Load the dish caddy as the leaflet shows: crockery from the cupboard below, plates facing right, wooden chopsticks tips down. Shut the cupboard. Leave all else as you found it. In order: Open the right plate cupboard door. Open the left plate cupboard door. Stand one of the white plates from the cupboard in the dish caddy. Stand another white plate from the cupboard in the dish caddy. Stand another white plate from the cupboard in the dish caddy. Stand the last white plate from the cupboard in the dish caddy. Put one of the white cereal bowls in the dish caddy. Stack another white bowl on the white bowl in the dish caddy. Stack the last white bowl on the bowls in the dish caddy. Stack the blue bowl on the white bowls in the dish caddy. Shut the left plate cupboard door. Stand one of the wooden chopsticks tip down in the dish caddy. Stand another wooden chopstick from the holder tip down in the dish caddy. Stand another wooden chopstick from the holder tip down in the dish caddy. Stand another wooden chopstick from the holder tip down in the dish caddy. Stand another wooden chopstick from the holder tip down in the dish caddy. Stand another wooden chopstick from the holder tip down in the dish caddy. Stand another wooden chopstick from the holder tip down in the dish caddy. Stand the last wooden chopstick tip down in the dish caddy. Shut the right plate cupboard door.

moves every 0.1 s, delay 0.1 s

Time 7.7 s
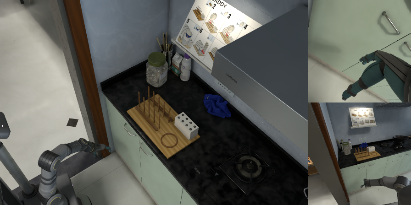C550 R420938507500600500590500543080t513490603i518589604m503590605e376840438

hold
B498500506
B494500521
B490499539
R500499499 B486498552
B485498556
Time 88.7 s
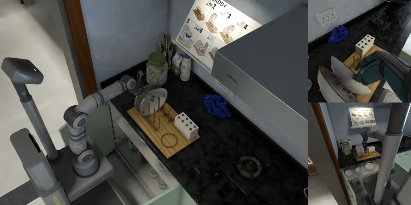C550 R498826532509576565575537446009t512529603i518552605m503551604e415783462

R508525446488494505500i500500501m500502501
R507538447487492506500m500502501
R505545448486491506500
R504548448487490506500t500499500i500501500
R502548448487490505500i500501500
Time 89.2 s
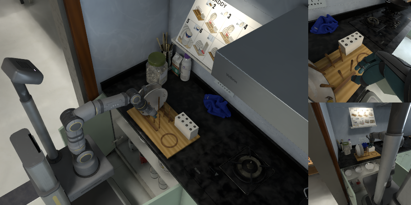C550 R500838509498586552578534447015t512525604i518553606m503553605e412783458

R500547447487489504500m500501500
R497546447487489504500
R496546447488489503500
R494547448488488503500
R494548449489487503500
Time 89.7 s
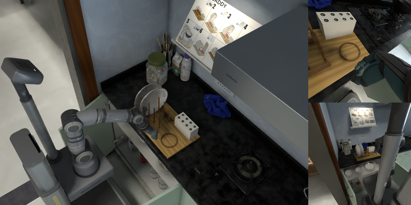C550 R499858487486593534584530455017t512524604i518554606m503554605e412783457

R493550451489487503500
R494552454490486503500
R494555456490486502500
R495557459490484501500
R497559464489483500500
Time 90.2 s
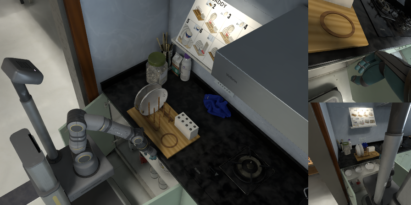C550 R496880466477596516591527468017t512524604i518554606m503554605e417783458

R500560472489481498500
R503561482490479497500
R506561493492478495500
R510559503495477493500
R513554512499478490500e552530505
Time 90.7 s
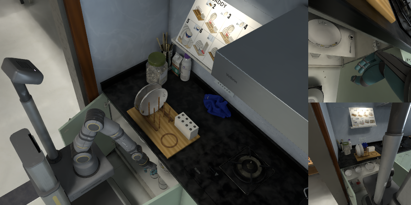C550 R497906456478598496597521492017t512524604i518554606m503554605e436788462

R516548517503479488500
R517543521506480487500
R518538523509481486500
R517534526511481486500
R516531527512482485500
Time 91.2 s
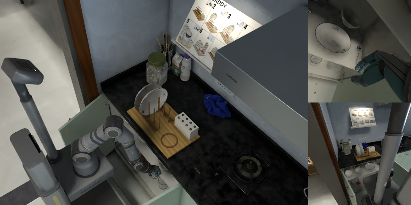C550 R504925463496600497597504522017t512524604i518554606m503554605e456801462

R514530528512483485500
R512530530512483484500
R510530531511484483500
R508530533510485482500
R505530535509486481500
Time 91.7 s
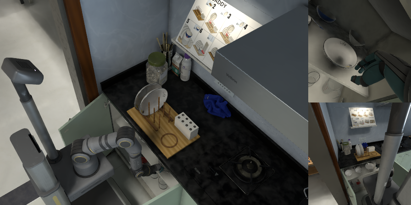C550 R510938475517598514587478545017t512524604i518554606m503554605e470819459

R503530537508488479500
R501524532507491482500
R500515521
R500506509502498495500
R500501503
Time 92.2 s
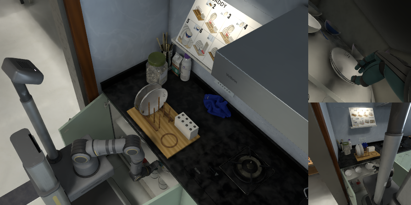C550 R511948488536590526573456553017t512524604i518554606m503554605e476840461

hold
hold
R508517507
R516534512500499500500
R518540514
R514533511
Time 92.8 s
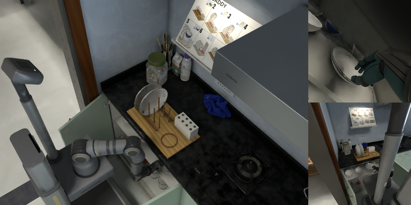C550 R513953490537589527572454553017t512524604i518554606m503554605e476845462

R508519506
R503509503
R501502501
Rt500503500i500496500m500497500
Rt500505500i500494500m500495500
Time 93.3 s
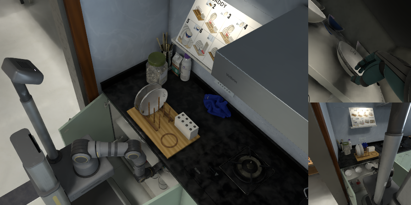C550 R517962493537589527571454553017t512524604i518554606m503554605e476854463

Ri500493500m500495500
Rt500505500i500493500m500495500
Rt500504500i500493499m500495500
Rt500504500i500496499m500495500
Rt500505500i500498499m500494500
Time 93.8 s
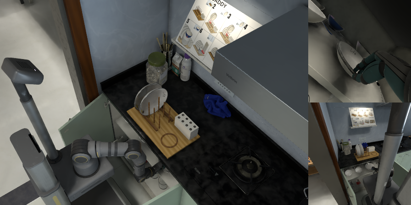C550 R517962493537589527571454553005t512530605i518547606m503548605e476854463

Rt501504499i499495499m500498499
Rt501509496i499491496m501497497
Rt502515493i499487494m501495496
Rt502516493i499487494
Rt502515494i499488495
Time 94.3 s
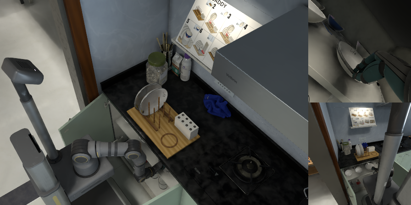C550 R517962493537589527571454553000t513532604i518544606m504546605e476854463

hold
R499499500
R499496499
R498492499
R498486498
R496479497
R494474495
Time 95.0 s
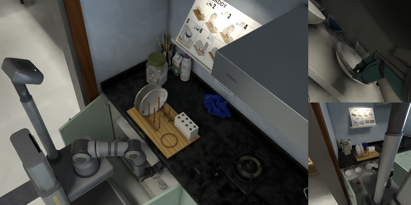C550 R516960493537589527571454553000t513532604i519544606m504546605e476852463

R491469493
R488467491
R484468488
R482470487
R481479485
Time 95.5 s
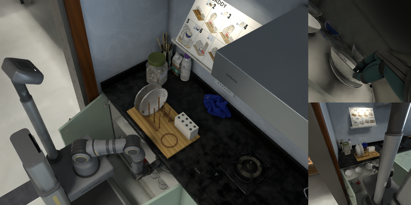C550 R512947490537589527571455553000t513533604i519544605m504546605e476840462

R480492485
R479506484
R479517485
R480524486
R482529487
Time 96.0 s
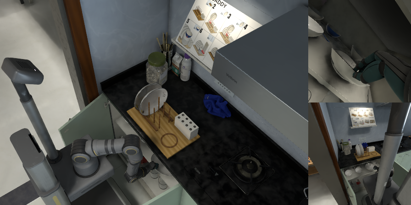C550 R504945483537589527571454553000t513534604i519544606m504546605e476837459

R486526490t501507498i498494498m500497499
R492517494t500501500i500501500m500500501
Rt500500499m500501500
Rt500500499i501502500m500502500
Rt500499500i500502500m500503500
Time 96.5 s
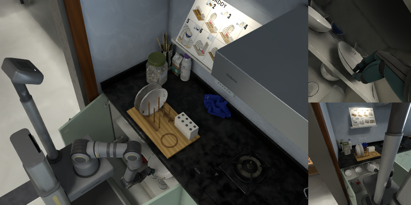C550 R499954480537589527571454553002t513531604i519546606m504546605e477847457

Rt500498500i500503500m500504500
Rt500492500i501513500m500508500
Rt500493500i499510499
Ri499506499
Ri498500499
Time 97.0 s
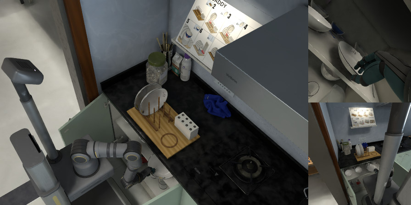C550 R499954480537589527571454553017t513525604i520556606m504554605e477847457

Ri499499500
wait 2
R503504501505497495500
R505508502509493490500
R507511503512491487500
R507512504512490486500
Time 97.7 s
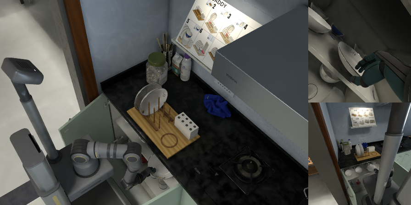C550 R500955480540586532568449553020t513523604i518556605m504556605e477851455

R508513505510492489500
R509514507507495492500
R507511506
hold
hold
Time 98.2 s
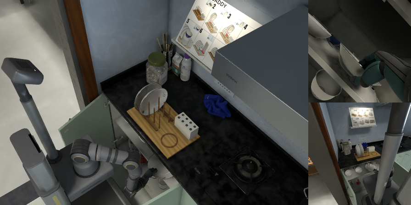C550 R503960483548574547553433552020t513523604i518556605m504556605e474865453

Rt500502500i500498500m500497500
Rt500504500i500496500m500495500
Ri500495500m500495500
Rt500503500i500495500m500495500
Rt500503500i500495500m500495500
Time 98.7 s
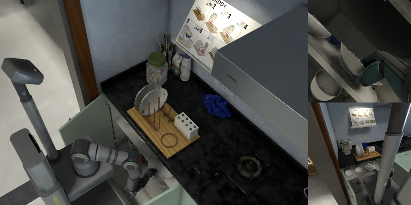C550 R504960483548574547553433552015t513526604i518553605m504552605e474866453

Rt500503500i500495500m500495500
Rt500503501i500495500m500494500
Rt499503501i500494500m500494500
Rt499504500i500494499m500499499
Rt500505498i500497498m500497498
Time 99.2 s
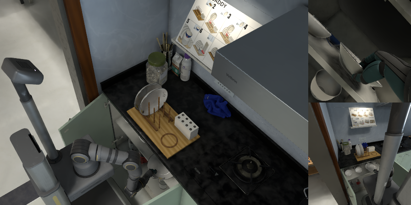C550 R504960483548574547553433552003t513529605i518546606m503545606e474866453

Rt501514495i499493497m500495497
Rt503521491i498487494m500492496
R500498500t503522490i498485493m501491496
R500488500
R500476500
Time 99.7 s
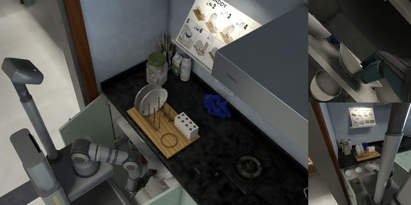C550 R504960483548574547553433552000t513532604i517544605m503544605e474866453

R499465499499499501500t501522490
R498458498i494488494m499494497
R496455497499499501500
R495452497499500501500
R495451497499500501500
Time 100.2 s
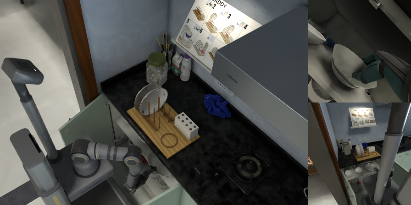C550 R503947482547575546554434553000t514532604i519543605m503543605e477852454

R495452496m501492495
R496466497
R498481499
hold
hold
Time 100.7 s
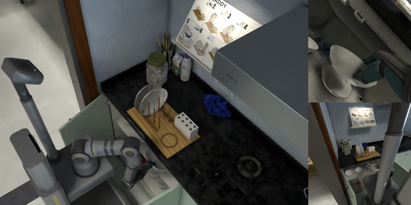C550 R501931481546577545555436554000t513532604i518543605m502544605e475835455

hold
R508492490497505505500t504524489i498486493m503490495
R516486480494511510500t504526487i498484492m503489494
R519480472492515514500
R517480471492517515500
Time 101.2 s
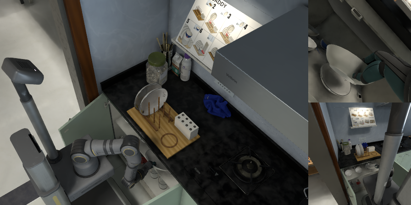C550 R503929479544580540560440553000t513532604i519542604m506545606e474830455

R512480472492517515500i498487493
R507481473493518515500t506526487
R502483475493518516500
R498485478494517516500
R495488482494516517500t508526487m497488493
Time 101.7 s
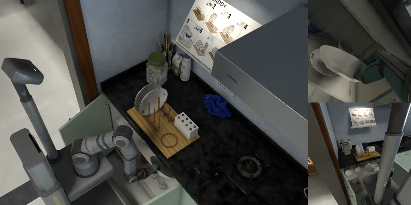C550 R508923467533592522581460542000t511532604i517541604m508544606e466812457

R493489484495516517500
R492490487495516518500
R491490488495515519500
R490489490495515519500i500484492m502493496
R489486490494515518500t503526487i500483492m502496498
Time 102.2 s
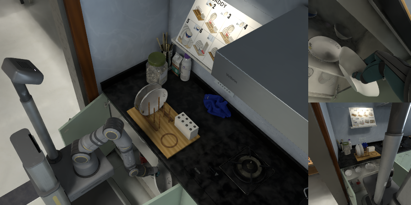C550 R504918459510599508597489521000t515533604i516544605m502540604e455800459

R488481489493515517500
R487475487492516516500
R486468486491516515500t502526487m501492495
R485462485491516514500
R483456484491515513500
